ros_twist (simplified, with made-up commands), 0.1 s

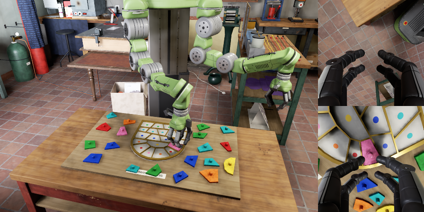R 574 -36 55, 0 0 -100, -66 75 0, 21, tips 18 -19 146, 18 18 146, -18 15 145, -18 -15 145. L 394 492 106, 0 -1 -100, -77 -64 1, 26, tips 18 21 147, 18 -21 147, -18 -21 147, -18 21 147. Base. Camera 1410 -205 716, -87 8 -49, 10 99 -1

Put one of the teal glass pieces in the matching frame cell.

right_twist: {linear: {x: 0.021, y: 0.159, z: 0.020}, angular: {x: 0.00, y: 0.00, z: 0.00}}
right_gripper: {position: 0.025}
right_thumb: {thumb_x: 0.000, thumb_y: -0.008, thumb_z: 0.010}
right_index: {index_x: 0.000, index_y: 0.000, index_z: 0.000}
right_middle: {middle_x: 0.000, middle_y: 0.000, middle_z: 0.000}
right_ring: {ring_x: 0.000, ring_y: 0.000, ring_z: 0.000}
left_twist: {linear: {x: 0.000, y: 0.000, z: 0.000}, angular: {x: 0.00, y: 0.00, z: 0.00}}
left_gripper: {position: 0.026}
left_thumb: {thumb_x: 0.000, thumb_y: 0.000, thumb_z: 0.000}
left_index: {index_x: 0.000, index_y: 0.000, index_z: 0.000}
left_middle: {middle_x: 0.000, middle_y: 0.000, middle_z: 0.000}
left_ring: {ring_x: 0.000, ring_y: 0.000, ring_z: 0.000}
cmd_vel: {linear: {x: 0.000, y: 0.000}, angular: {z: 0.00}}
